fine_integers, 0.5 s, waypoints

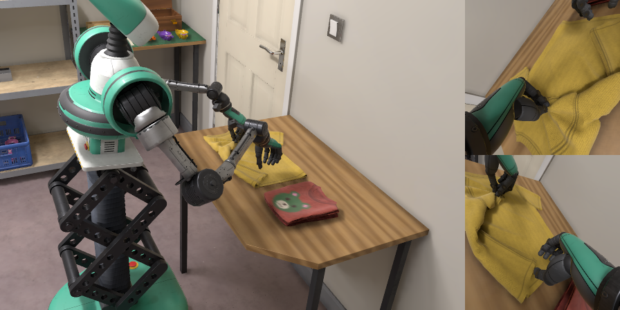R 524 -116 826, 1 0 -100, 86 51 0, 27, tips 15 26 124, 21 68 125, 4 69 125, -12 69 121, -28 71 110. L 537 142 788, -6 0 -100, -88 48 5, 0, tips 13 -44 124, 22 -52 126, 7 -50 125, -13 -47 122, -28 -49 109. Base. Camera -309 -1483 1799, 39 76 -51, 90 -43 5
52411,-11628,82554,15531,27246,16,2731,1479,2600,12415,2119,6795,12522,429,6866,12542,-1249,6899,12121,-2756,7146,10966,53687,14187,78828,15831,-26570,-481,0,1278,-4351,12400,2194,-5159,12607,659,-4972,12506,-1252,-4694,12203,-2791,-4892,10916,0,0,0

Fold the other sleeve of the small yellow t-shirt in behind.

51596,-10635,80452,14313,27899,-9,2753,1490,2564,12422,2115,6829,12498,431,6849,12477,-1251,6892,12124,-2749,7131,10965,53670,14220,78834,15835,-26569,-481,33,2129,-8551,9683,1767,-2477,11211,485,-3790,11840,-1252,-4689,12204,-2776,-4917,10915,1,-2,0
